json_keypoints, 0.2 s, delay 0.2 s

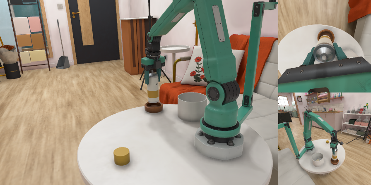R 400 -138 614, 10 -3 -99, -33 -95 0, 57. Camera -251 732 931, 61 -72 -33, -77 -64 -5
{"arm": {"points": [387.9, -133.9, 733.7, 412.2, -101.8, 614.4, 387.3, -174.2, 614.4]}}

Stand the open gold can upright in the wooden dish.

{"arm": {"points": [389.3, -139.4, 725.3, 414.3, -109.9, 606.0, 389.9, -178.2, 606.1]}}
